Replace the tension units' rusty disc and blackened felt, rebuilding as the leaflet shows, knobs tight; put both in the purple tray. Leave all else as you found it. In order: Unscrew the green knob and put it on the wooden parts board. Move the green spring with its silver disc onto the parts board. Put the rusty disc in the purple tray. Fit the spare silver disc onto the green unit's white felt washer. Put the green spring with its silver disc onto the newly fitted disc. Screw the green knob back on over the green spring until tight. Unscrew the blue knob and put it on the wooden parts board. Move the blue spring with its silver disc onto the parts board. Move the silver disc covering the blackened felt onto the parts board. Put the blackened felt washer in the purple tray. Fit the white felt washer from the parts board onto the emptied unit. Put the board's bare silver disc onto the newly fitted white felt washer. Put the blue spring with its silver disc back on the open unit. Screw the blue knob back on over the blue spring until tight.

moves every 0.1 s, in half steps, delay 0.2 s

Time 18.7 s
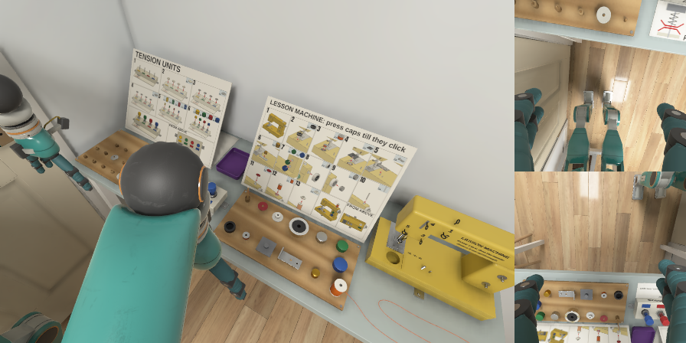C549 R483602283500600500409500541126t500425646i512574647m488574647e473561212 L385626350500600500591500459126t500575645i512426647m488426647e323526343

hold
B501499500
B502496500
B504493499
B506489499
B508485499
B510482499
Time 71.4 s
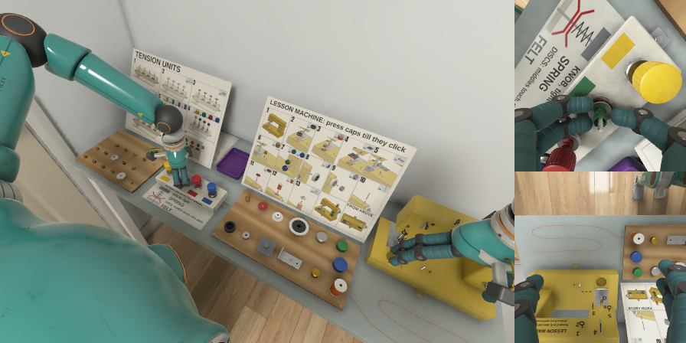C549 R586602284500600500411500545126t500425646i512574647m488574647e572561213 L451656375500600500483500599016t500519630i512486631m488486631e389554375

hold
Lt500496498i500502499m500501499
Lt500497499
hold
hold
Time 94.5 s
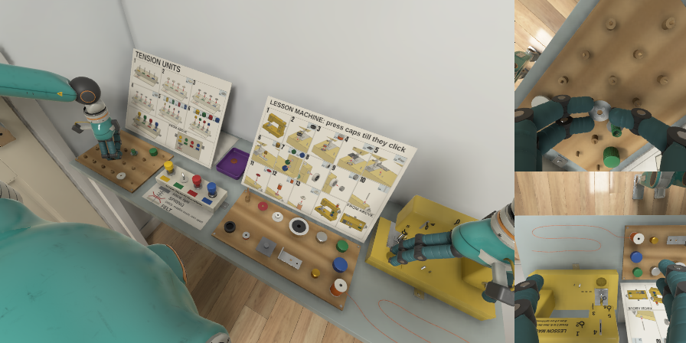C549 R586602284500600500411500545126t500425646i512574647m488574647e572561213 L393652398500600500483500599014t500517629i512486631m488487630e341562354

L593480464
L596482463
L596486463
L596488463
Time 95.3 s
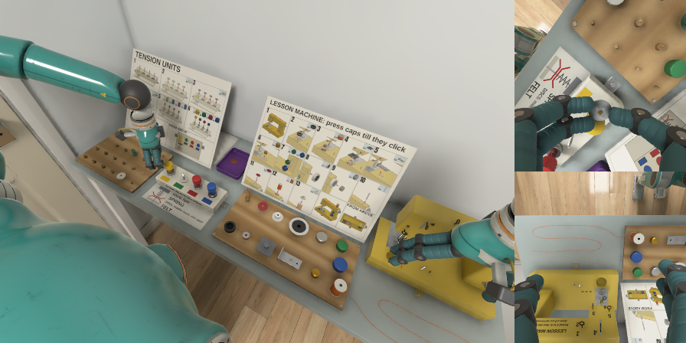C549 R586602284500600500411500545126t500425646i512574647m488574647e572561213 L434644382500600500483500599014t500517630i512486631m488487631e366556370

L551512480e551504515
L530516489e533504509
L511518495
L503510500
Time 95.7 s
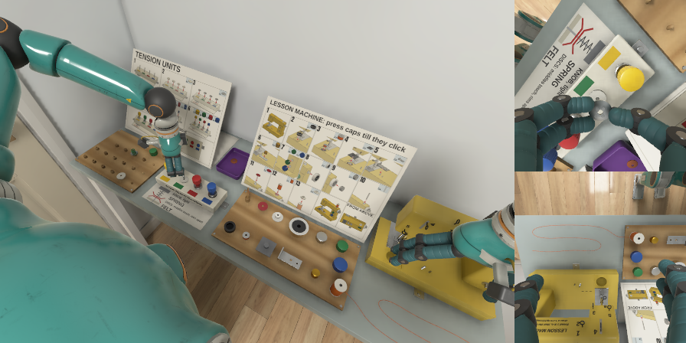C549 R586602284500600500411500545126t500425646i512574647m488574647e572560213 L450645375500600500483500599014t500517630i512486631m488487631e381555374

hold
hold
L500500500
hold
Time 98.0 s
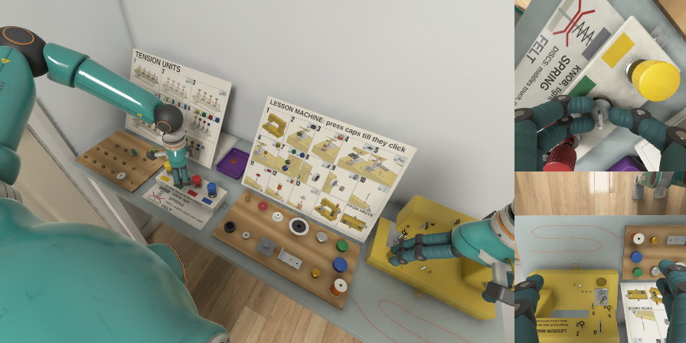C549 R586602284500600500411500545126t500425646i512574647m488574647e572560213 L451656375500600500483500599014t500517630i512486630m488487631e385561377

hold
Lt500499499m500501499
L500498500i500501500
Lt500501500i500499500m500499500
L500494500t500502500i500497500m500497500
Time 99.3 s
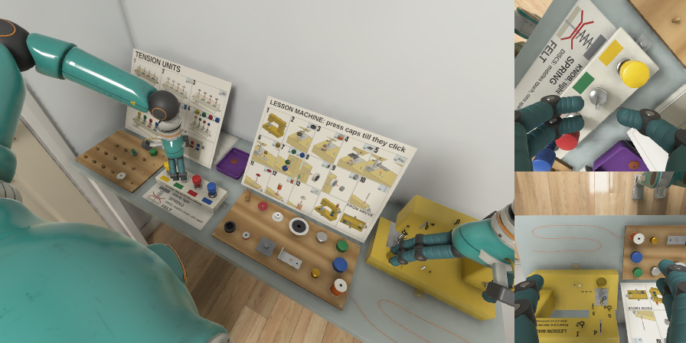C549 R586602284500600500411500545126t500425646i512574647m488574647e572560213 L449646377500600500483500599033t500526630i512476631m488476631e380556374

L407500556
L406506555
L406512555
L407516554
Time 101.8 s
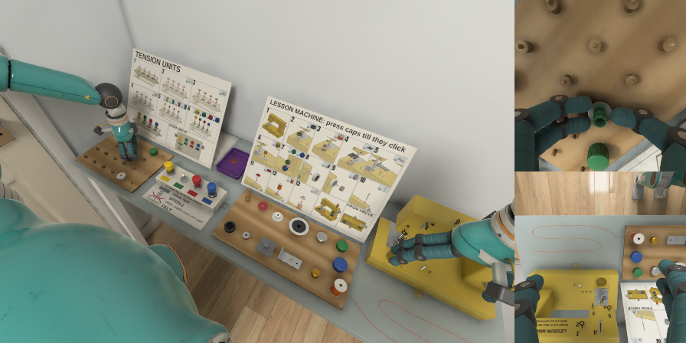C549 R586602284500600500411500545126t500425646i512574647m488574647e572561213 L400661406500600500483500599018t500519630i512484631m488484631e352564364

L500500500t500500498i500501499m500501499
Lt500499498
Lt500496499i500501499m500501499
hold
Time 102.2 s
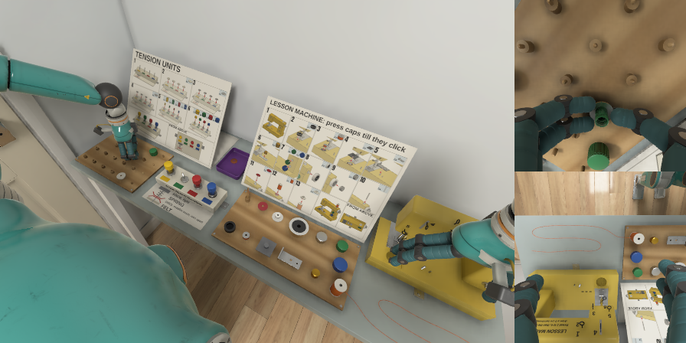C549 R586602284500600500411500545126t500425646i512574647m488574647e572561213 L401661406500600500483500599015t500519629i512487630m488487631e352564364

hold
Lt500498500
hold
L500500500m500502499
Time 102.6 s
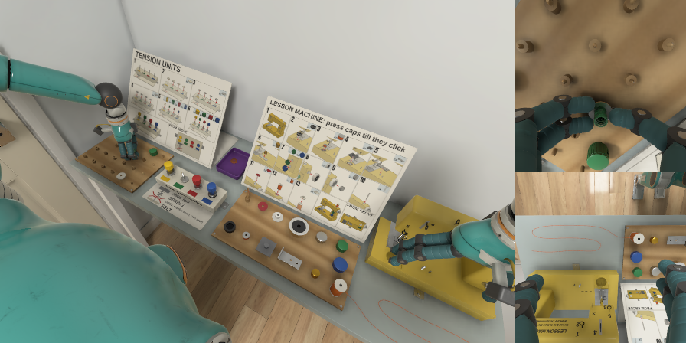C549 R586602284500600500411500545126t500425646i512574647m488574647e572561213 L401661406500600500483500599014t500518629i512486630m488486631e352564364

L500492500
L501480498
L509466494
L522458486
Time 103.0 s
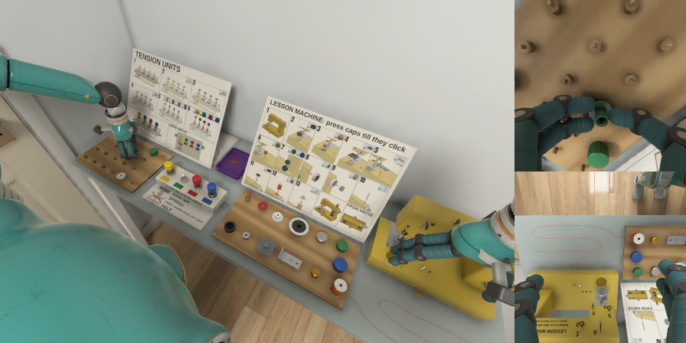C549 R586602284500600500411500545126t500425646i512574647m488574647e572561213 L400660406500600500483500599014t500518630i512487630m488486630e351564364

L543456474
L564458462
L577464455
L582470451e540478519
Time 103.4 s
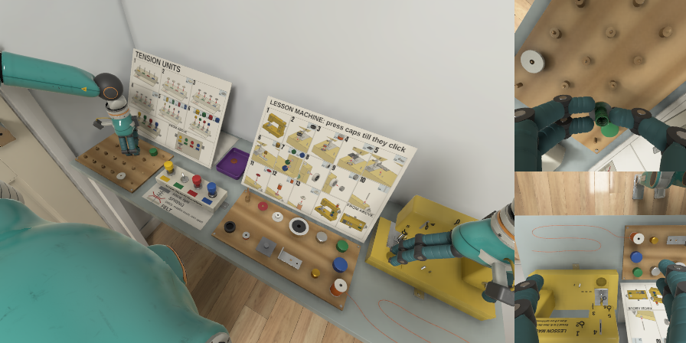C549 R586602284500600500411500545126t500425646i512574647m488574647e572561213 L407651402500600500483500599014t500518630i512487630m488486630e351561363

L585476448
L585482448
L585490448
L585488450
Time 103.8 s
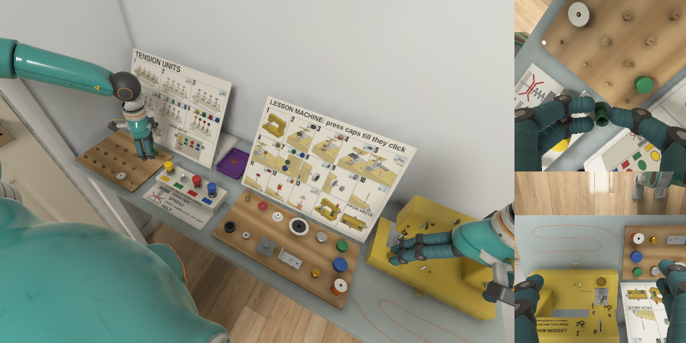C549 R586602284500600500411500545126t500425646i512574647m488574647e572560213 L425645391500600500483500599014t500518630i512487630m488486630e358557366

L581494450e566484521
L573500454
L560508465
L546514474
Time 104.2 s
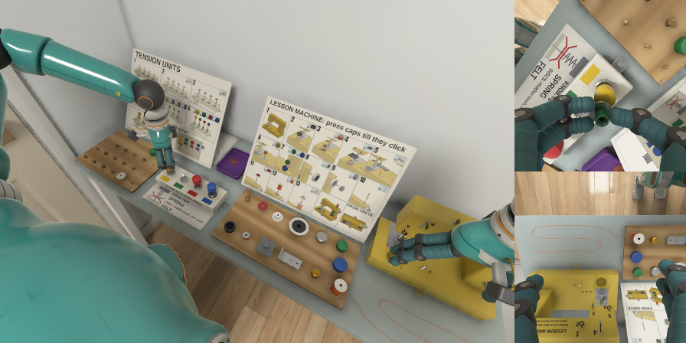C549 R586602284500600500411500545126t500425646i512574647m488574647e572560213 L443643380500600500483500598014t500518630i512487630m488486630e372555372

L523520485
L509518494
L501512498
L500504500
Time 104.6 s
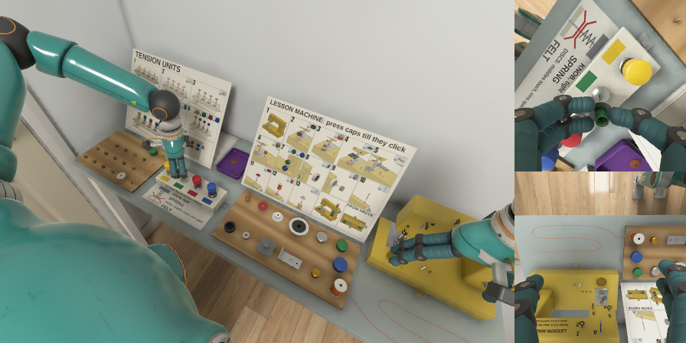C549 R586602284500600500411500545126t500425646i512574647m488574647e572561213 L451646375500600500483500599014t500518630i512487630m488486630e383555375

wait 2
L499500502
L499502502
L499506502
L499510502
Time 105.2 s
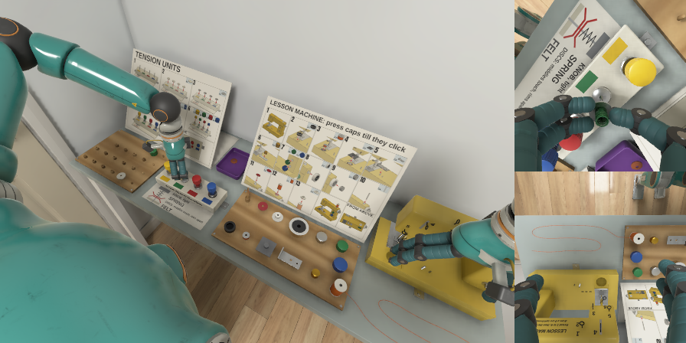C549 R586602284500600500411500545126t500425646i512574647m488574647e572561213 L451647375500600500483500599014t500518630i512487630m488486630e383556375

L500510500
L500510500
hold
L500502500
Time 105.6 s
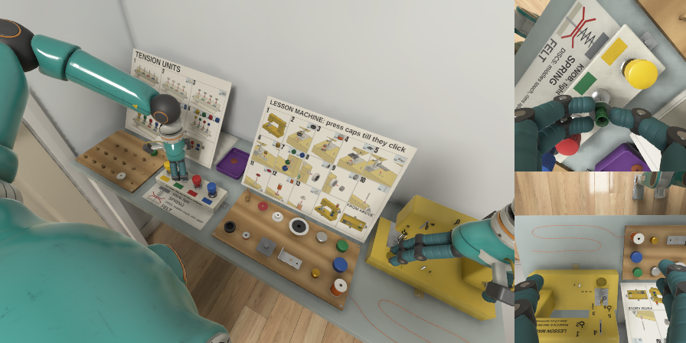C549 R586602284500600500411500545126t500425646i512574647m488574647e572561213 L451649375500600500483500599014t500518630i512487630m488486630e383557375

hold
hold
L500506500
L500514500
L500520500
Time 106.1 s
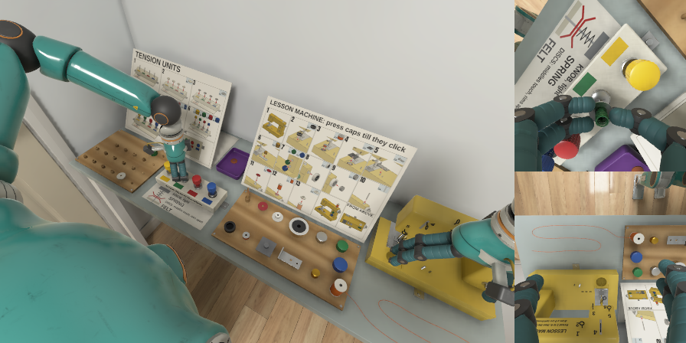C549 R586602284500600500411500545126t500425646i512574647m488574647e572561213 L451650375500600500483500599014t500518630i512487630m488486630e384557375

L500522500
L500520500
L500516500
hold
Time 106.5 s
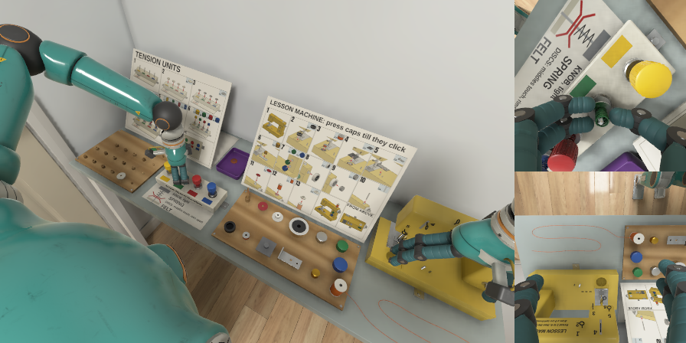C549 R586602284500600500411500545126t500425646i512574647m488574647e572561213 L451654375500600500483500599014t500518630i512487630m488486630e385559376

hold
hold
Lm500501500
L500498500t500499500i500501500
Lt500501500i500499500m500499500
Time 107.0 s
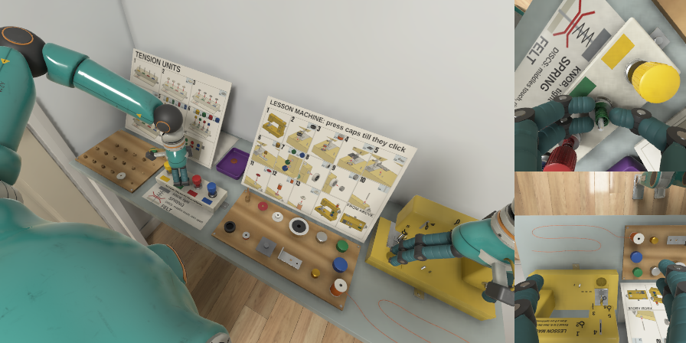C549 R586602284500600500411500545126t500425646i512574647m488574647e572561213 L451656375500600500483500599014t500518630i512487630m488486630e385560377

L500496500t500503500i500497500m500497500
L500490500t500504500i500496500m500496500
L500484500t500508500i500491500m500491500
L500476500i500491500m500491500
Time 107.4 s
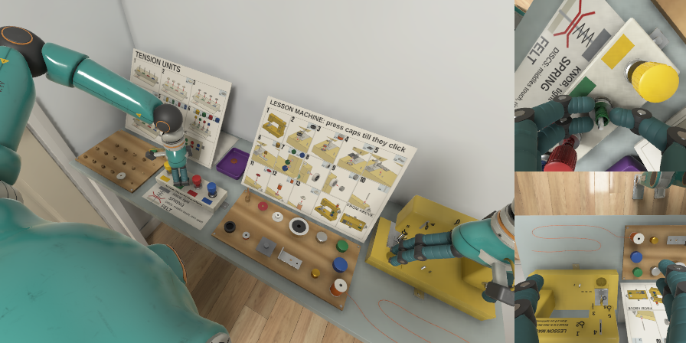C549 R586602284500600500411500545126t500425646i512574647m488574647e572561213 L451655375500600500483500599016t500519630i512486631m488486630e385560376

L500470500
L500472500i500496500e496482495
L500480500e500484493
L500490500
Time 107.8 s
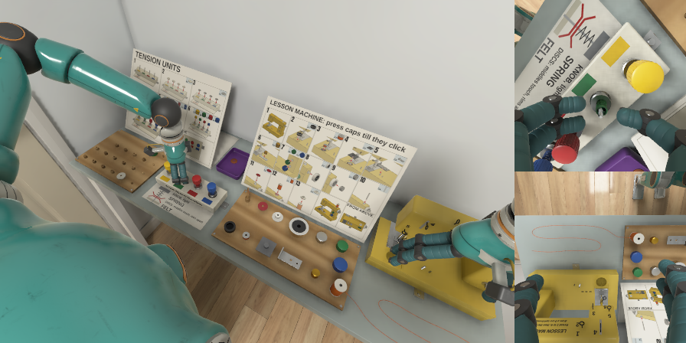C549 R586602284500600500411500545126t500425646i512574647m488574647e572561213 L451650375500600500483500599032t500526630i512477631m488477631e383558376

hold
hold
hold
hold
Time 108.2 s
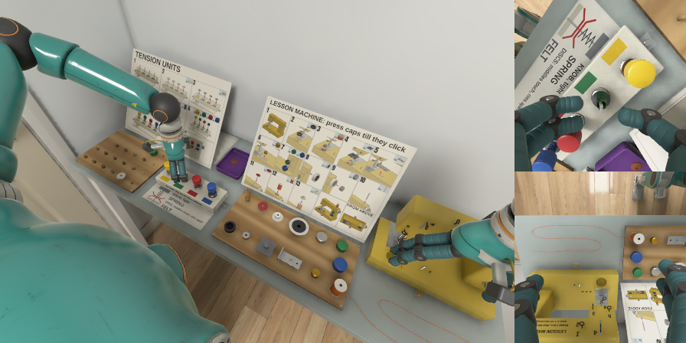C549 R586602284500600500411500545126t500425646i512574647m488574647e572561213 L451647375500600500483500599035t500527630i512475631m488475631e383556375

Lt500505506i500494506m500494506
Lt500519514i500479514m500479514
Lt500536516i500462516m500462516
Lt500536510i500460509m500459509
Lt500528502i500473502m500473502
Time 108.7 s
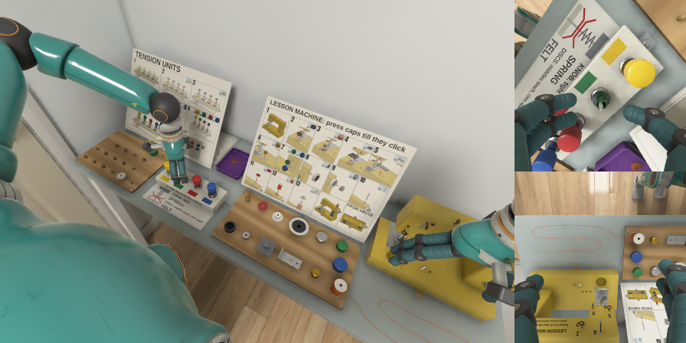C549 R586602284500600500411500545126t500425646i512574647m488574647e572561213 L451647375500600500483500599060t500539641i512461642m488462641e383556375

Lt500515498i500487499m500487499
Lt500507498
hold
L500498500t500496500i500504500m500504500
L500488500t500488500i500512500m500513500
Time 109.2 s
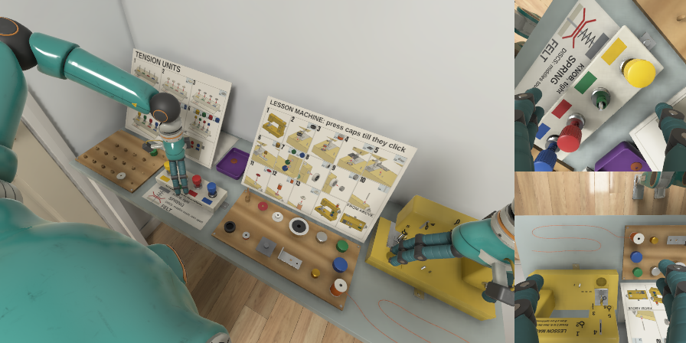C549 R586602284500600500411500545126t500425646i512574647m488574647e572561213 L451647375500600500483500599126t500574646i512426647m488426647e383556375

L499476502t500488500
L495470504t500490499i500510499m500510499
L493470507t500493499i500511499m500510499
L490472510t500495500i500511500m500511500
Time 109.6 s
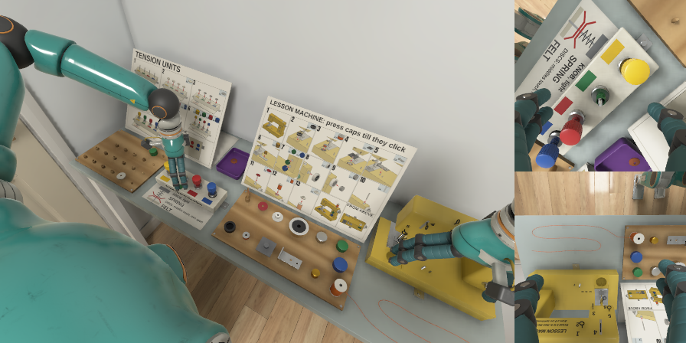C549 R586602284500600500411500545126t500425646i512574647m488574647e572561213 L451644375500600500483500598108t500563646i512437647m488438647e382555374

L487474515t500495500i500512500m500512500
L483480517t500494500i500513500m500512500
L480484518t500493500i500512500m500512500
L480488520t500492500i500512500m500512500
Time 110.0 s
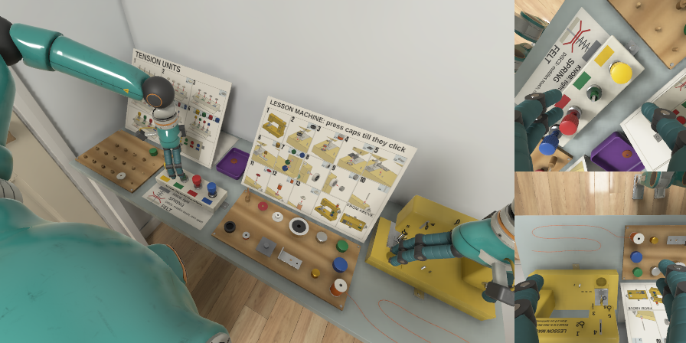C549 R586602284500600500411500545126t500425646i512574647m488574647e572561213 L448638378500600500483500599088t500556645i512451647m488451647e378553373

L479492522t500491500i500512500m500512500
L476496522t500491500i500512500m500512500
L476496522t500491500i500511500m500511500
L476498522t500490500i500505500m500505500
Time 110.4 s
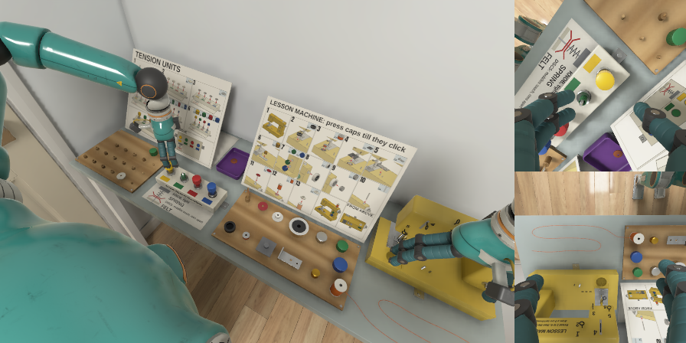C549 R586602284500600500411500545126t500425646i512574647m488574647e572561213 L444636382500600500483500599064t500546645i512465647m488465647e374553371

L476502522t500488500i500505500m500505500
L475504524t500488500
L476504522t500497499i500504499m500504499
L476506522t500489497i500510497m500510497
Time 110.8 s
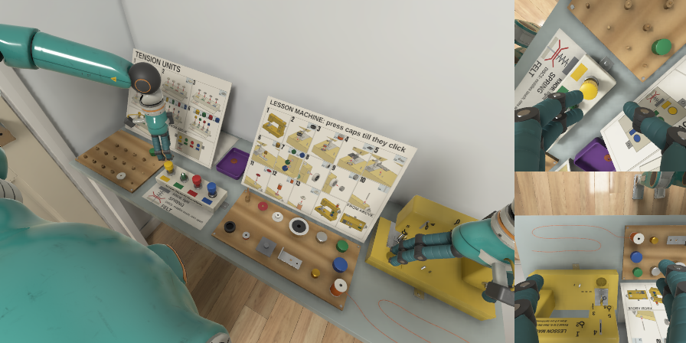C549 R586602284500600500411500545126t500425646i512574647m488574647e572561213 L438636387500600500483500599043t500533646i512474647m488474647e369554370

L478508524t500497500i500502500m500502500e491500496
L479508522t500490498i500506499m500506499
L479508522t500501502i500495502m500495502
L478510521t500502501
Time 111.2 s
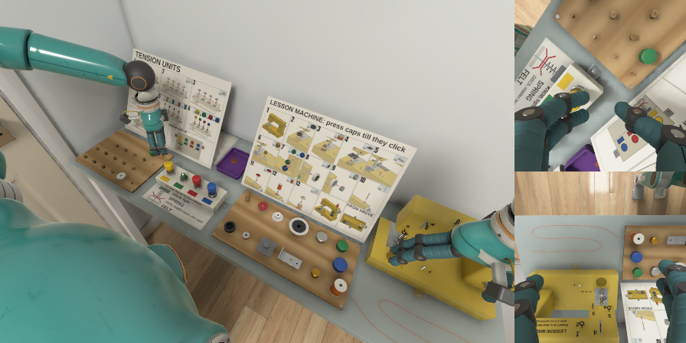C549 R586602284500600500411500545126t500425646i512574647m488574647e572561213 L433637393500600500483500599029t500525644i512479645m488479645e366555369

L478510521m500495501
L479510522
L479512522i500499500
L478514521
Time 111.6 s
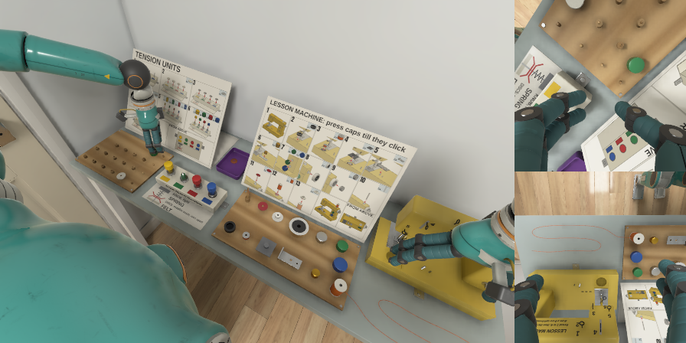C549 R586602284500600500411500545126t500425646i512574647m488574647e572561213 L429639397500600500483500598033t500526645i512476647m488476647e364556369

L478514521
L480514520
L480516520
L480518518
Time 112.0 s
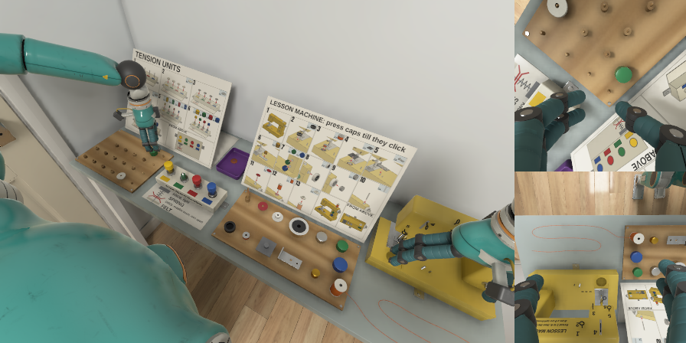C549 R586602284500600500411500545126t500425646i512574647m488574647e572561213 L424642402500600500483500599034t500526645i512475647m488475647e362558368

L482518519
L482520519
L483520517
L484522515
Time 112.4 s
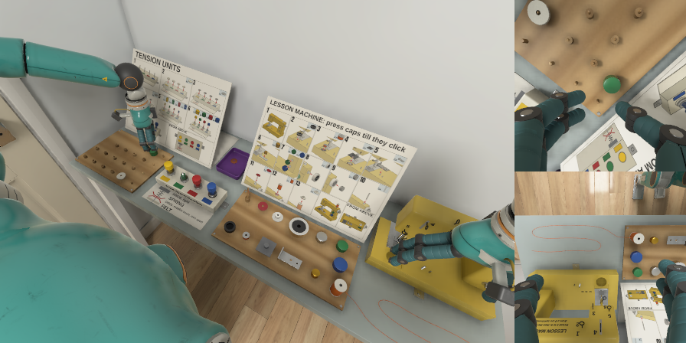C549 R586602284500600500411500545126t500425646i512574647m488574647e572561213 L420646406500600500483500599034t500526645i512475647m488475647e361560368

L485526514
L491526509
L496522502
L499512502
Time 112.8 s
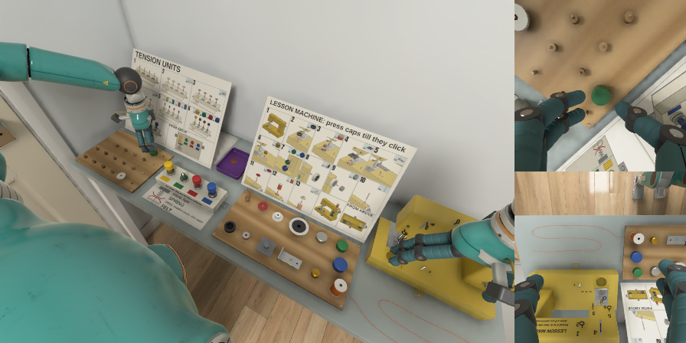C549 R586602284500600500411500545126t500425646i512574647m488574647e572561213 L416651409500600500483500599034t500526645i512475647m488475647e361562369

hold
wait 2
L503502500
L503506500
L502512501e506498502
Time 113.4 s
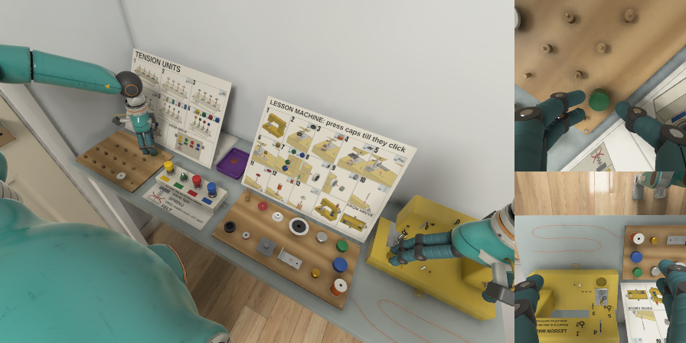C549 R586602284500600500411500545126t500425646i512574647m488574647e572561213 L416653409500600500483500599034t500526645i512475647m488475647e361563370

L500516500
L500516500
L498516499
L500508500
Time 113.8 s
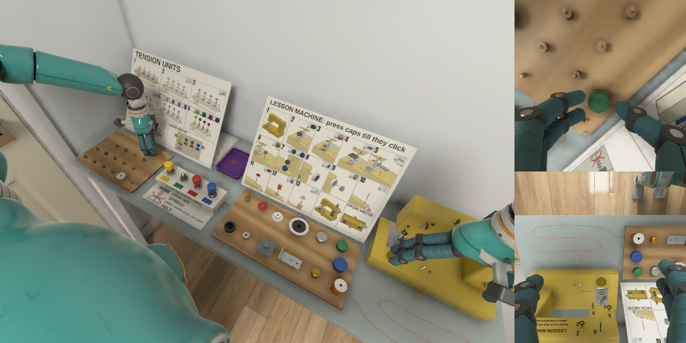C549 R586602284500600500411500545126t500425646i512574647m488574647e572560213 L417656410500600500483500599034t500526645i512475647m488475647e362563370

hold
hold
hold
Lt500496500i500506500m500505500
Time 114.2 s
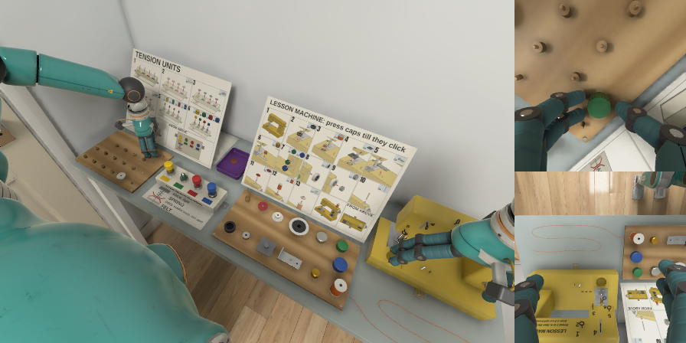C549 R586602284500600500411500545126t500425646i512574647m488574647e572560213 L417658409500600500483500599034t500526645i512475647m488475647e363564371

hold
Lt500496500m500505500
Lt500496500i500506500m500505500
Lt500496500i500506500m500505500
Lt500496500i500506500m500505500
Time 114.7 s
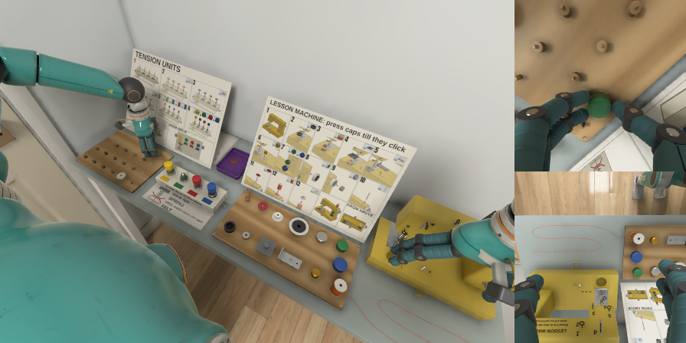C549 R586602284500600500411500545126t500425646i512574647m488574647e572560213 L417658409500600500483500599024t500522645i512481647m488480647e363564371

Lt500501500i500501499m500505500
Lt500497499i500503499m500502499
Lt500492497i500507497m500505498
Lt500487496i500509497m500507497
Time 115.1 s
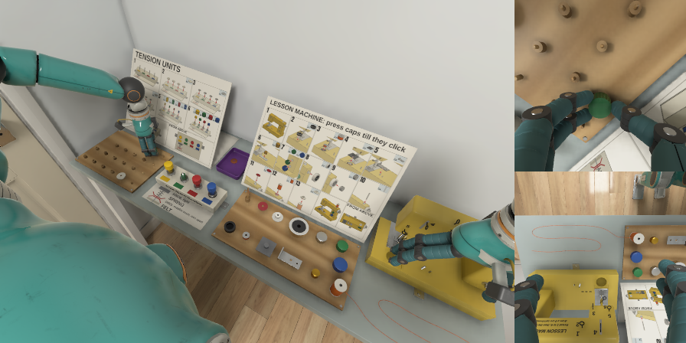C549 R586602284500600500411500545126t500425646i512574647m488574647e572560213 L417658409500600500483500599020t500521646i512484647m488484647e363564371

Lt500490497i500507498m500506498
hold
hold
L500490500500496500500
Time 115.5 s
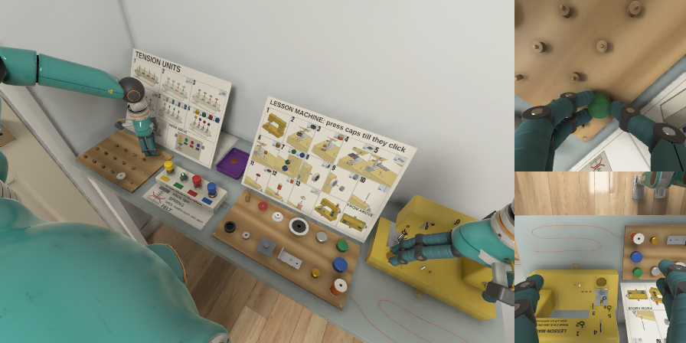C549 R586602284500600500411500545126t500425646i512574647m488574647e572560213 L417658409500600500483500599017t500519645i512485647m488484647e363564371

L501478498500492500500
L513466489501482498500
L524458478500470500500
L540452462500464500500
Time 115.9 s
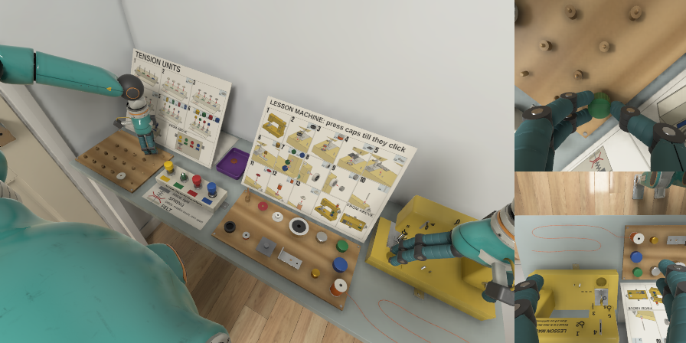C549 R586602284500600500411500545126t500425646i512574647m488574647e572560213 L417655409500600500478500598017t500519645i512485647m488484647e362563370

L554452450500464500500
L559456442499464502500i500508497m500507497e522472501
L563462437499464502500t500489496m500508497e534470505
L564468435500464500500i500509497m500509497e535474506
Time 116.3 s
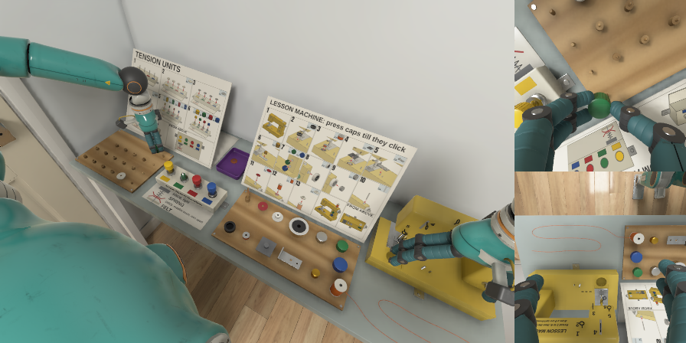C549 R586602284500600500411500545126t500425646i512574647m488574647e572560213 L426645400500600501454500589017t500519645i512485647m488484647e363559369

L568472433498464499500t500488495i500510496e541476508
L567484435498464499500e547480510
L563492440500464500500e552484510
L551504450500464500500i500509497e547490510
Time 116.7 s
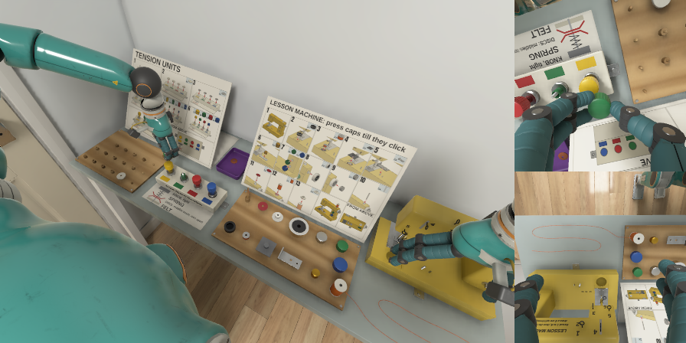C549 R586602284500600500411500545126t500425646i512574647m488574647e572560213 L440638386500600500432500573017t500518645i512485646m488484646e370553370

L537514463498464499500e541494508
L518522481498472499500e525500506
L507522493500482500500e514504505
L501514498500490500500m500510496e505506504
